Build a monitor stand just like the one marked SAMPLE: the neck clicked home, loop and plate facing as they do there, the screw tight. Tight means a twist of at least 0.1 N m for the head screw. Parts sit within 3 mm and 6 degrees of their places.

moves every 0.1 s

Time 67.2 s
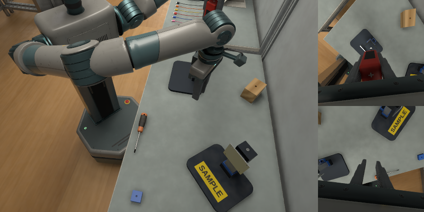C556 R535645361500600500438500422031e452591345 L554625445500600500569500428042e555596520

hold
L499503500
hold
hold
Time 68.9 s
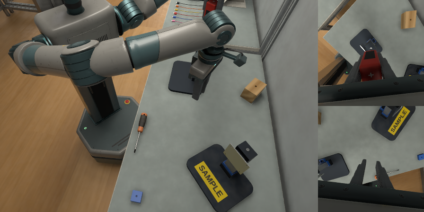C556 R535645361500600500438500422031e452591345 L554626445501600500572500430042e555596520

L498500500500499500500
L498499500
L498497500
L498495500
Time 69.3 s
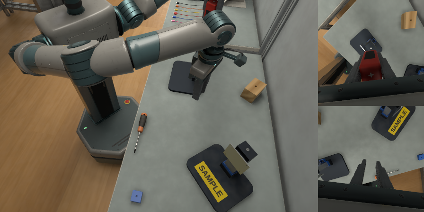C556 R535645361500600500438500422031e452591345 L554626445500600500573500431042e555596520

L497491500
L498487501
L499485500
L503485499
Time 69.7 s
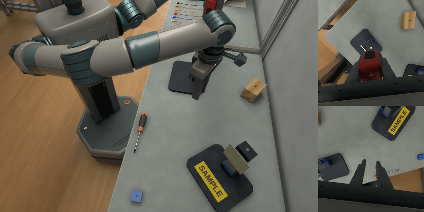C556 R535645361500600500438500422031e452591345 L554623445500600500573500431042e555595520

L512485495e498488493
L522485491e498486489
L535488486500501499500e501488485
L545494483e505492480
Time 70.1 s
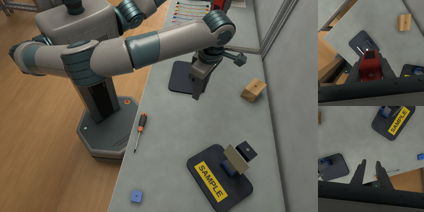C556 R535645361500600500438500422031e452591345 L562619442500600500572500431042e554591517

L554505481500502499500e508497477
L558514479e510500475
L560522479e511504475
L560526478500501499500e512505473
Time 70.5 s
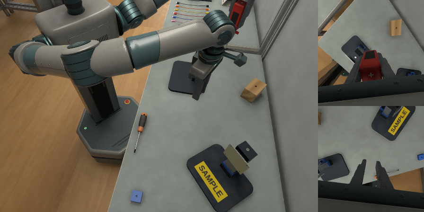C556 R535645361500600500438500422031e452591345 L581623435500600500571501430042e557590509

L559530479e513507471
L559532478500502498500e513508468
L558535478e513509466
L557537478500502498500e512510464
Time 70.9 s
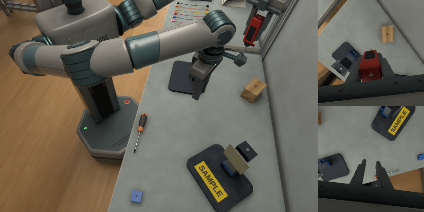C556 R535645361500600500438500422031e452591345 L600634428500600501570501429042e561592500

L555540479e512512462
L553542480e513515459
L549545481500501499500e512518459
L545547481e511520459
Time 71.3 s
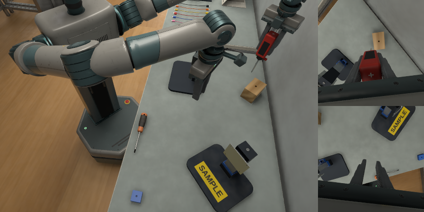C556 R535645361500600500438500422031e452591345 L617648421500600501569501428042e564596488

L537545484499502499500e511521464
L530540486e509520468
L520531491
L512522495
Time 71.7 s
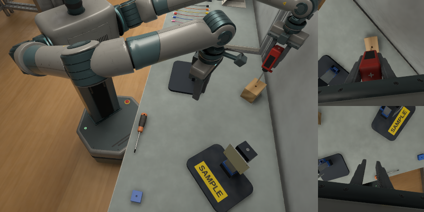C556 R535645361500600500438500422031e452590345 L627661417500600500568500427042e567602478

L505512498
L501505499500500499500
hold
hold
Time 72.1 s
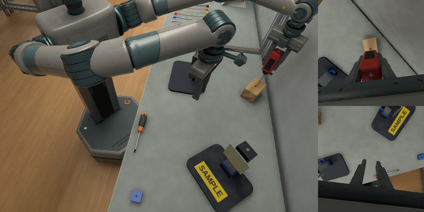C556 R535645361500600500438500422031e452590345 L628664416501600500568500427042e568604477

hold
hold
L497499501
L497500501
L496504501
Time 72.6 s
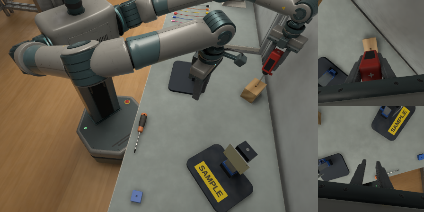C556 R535645361500600500438500422031e452591345 L628664416501600500568500427042e568604477

L496508500
L497514500
L497520499
L498526499
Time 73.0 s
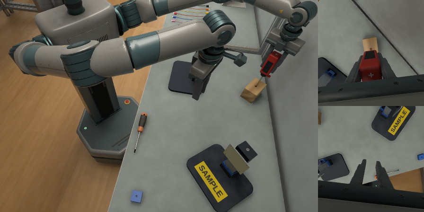C556 R535645361500600500438500422031e452591345 L627668416501600500568500427042e568606479

L499530500
L499528500500500500500
L499525500
L499517500
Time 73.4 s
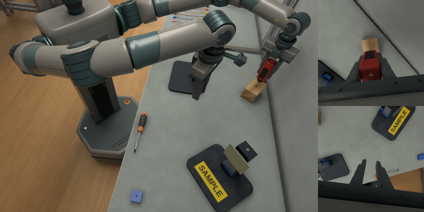C556 R535645361500600500438500422031e452591345 L628678416500600501568500427042e569610479

L498510500
L498504501
hold
hold
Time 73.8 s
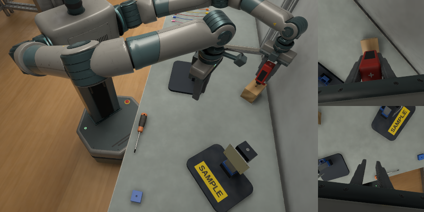C556 R535645361500600500438500422031e452591345 L628682416500600500568500427042e570612480

hold
L498498500500500500530
L498497500
L498493500
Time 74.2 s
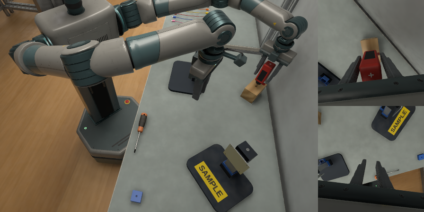C556 R535645361500600500438500422031e452591345 L628681416500600500568500427072e570612480

L498488500
L498478500
L498468501
L497457501e495481490
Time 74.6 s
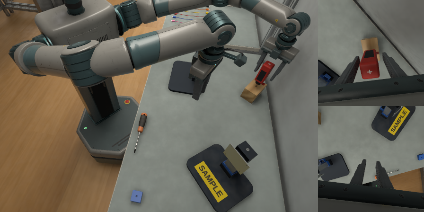C556 R535645361500600500438500422031e452591345 L628678416500600500568500427072e569610479

L495449502
L490444502
L485444503
L479450504
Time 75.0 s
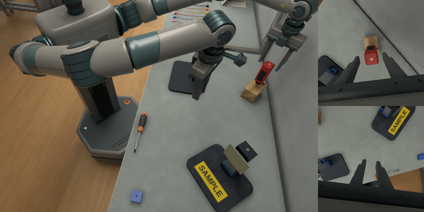C556 R535645361500600500438500422031e452591345 L626660416500600500568500427072e567602479

L476457504
L477467504
L481476503
L487485502
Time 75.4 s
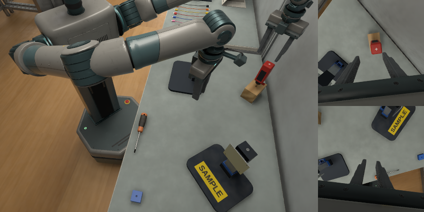C556 R535645361500600500438500422031e452591345 L619648418501600500568499427072e565597483

hold
hold
hold
hold
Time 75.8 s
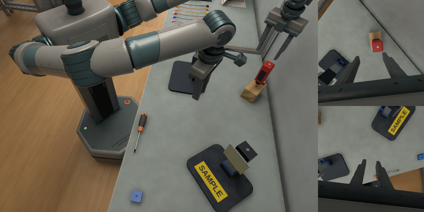C556 R535645361500600500438500422031e452591345 L618647418500600500568500427072e565596483

hold
hold
hold
hold
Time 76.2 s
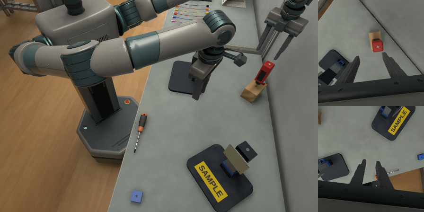C556 R535645361500600500438500422031e452591345 L618647418500600500568500427072e565596483

hold
hold
hold
hold
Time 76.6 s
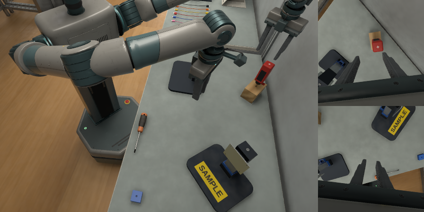C556 R535645361500600500438500422031e452591345 L618647418500600500568500427072e565596483

done
